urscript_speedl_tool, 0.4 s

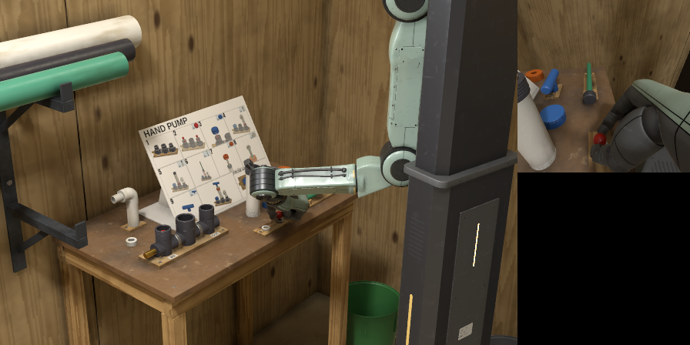R 57 985 1988, -25 82 52, 90 -1 44, 6, tips 19 36 148, 21 72 150, 8 52 83, -14 48 74. Base. Camera 1801, 0 40 92, 100 0 0

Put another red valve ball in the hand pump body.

speedl(in_tool([0.081, -0.069, -0.106, 0.24, 0.07, -0.32]), a=5)
rq_move(255)
set_thumb([0.000, 0.000, 0.000])
set_index([0.000, 0.000, 0.000])
set_middle([0.000, 0.001, -0.011])
set_ring([0.000, 0.003, -0.008])
set_base([0.000, 0.000, 0.000])
